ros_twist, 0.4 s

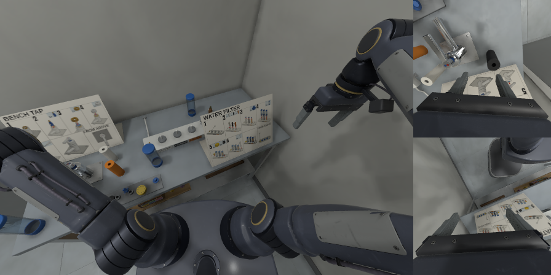R 316 -371 394, 0 0 -100, 0 100 0, 110. L 376 709 187, 15 -1 -99, 7 100 0, 64. Base. Camera 45 -4 720, 59 -4 -80, -7 -100 0

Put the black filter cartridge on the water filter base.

right_twist: {linear: {x: 0.000, y: 0.002, z: 0.001}, angular: {x: 0.00, y: 0.00, z: 0.00}}
right_gripper: {position: 0.110}
left_twist: {linear: {x: 0.004, y: 0.067, z: -0.116}, angular: {x: -0.02, y: -0.02, z: -0.01}}
left_gripper: {position: 0.064}
cmd_vel: {linear: {x: 0.000, y: 0.000}, angular: {z: 0.000}}
